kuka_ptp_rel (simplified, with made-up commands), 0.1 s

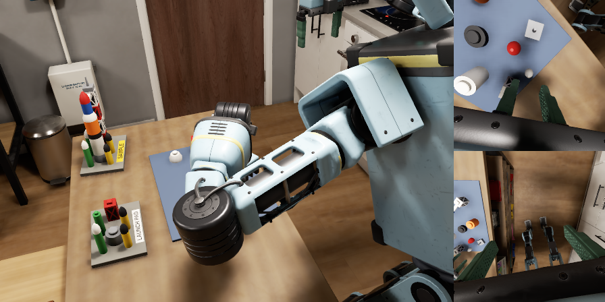R joints 121 8 -67 87 100 -114 83, 432 2 344, 0 0 -100, 0 -100 0, 110. L joints -25 78 38 143 79 -93 -31, 266 390 96, 0 1 -100, -97 -25 0, 35. Torso joints 459. Base. Camera -395 772 768, 71 -39 -58, -52 -85 -6

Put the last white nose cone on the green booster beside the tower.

L: PTP_REL {A1 -0.88, A2 -0.20, A3 -1.62, A4 -0.47, A5 -2.01, A6 1.61, A7 -0.42}
